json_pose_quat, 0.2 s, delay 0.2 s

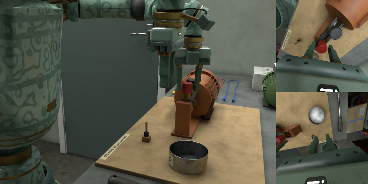R 494 -107 229, 0 0 -100, -25 -97 0, 26. L 554 92 161, -1 -1 -100, 99 17 -1, 43. Base. Camera 507 -705 383, -13 95 -29, 99 14 1
{"right": {"position": [0.494, -0.107, 0.229], "rotation": [0.001, -0.992, 0.126, -0.002], "gripper": 0.026}, "left": {"position": [0.554, 0.092, 0.161], "rotation": [0.001, -0.644, -0.765, 0.006], "gripper": 0.043}, "base": [0.000, 0.000, 0.000]}

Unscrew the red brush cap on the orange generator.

{"left": {"position": [0.553, 0.092, 0.162], "rotation": [-0.001, -0.915, -0.404, 0.001]}}
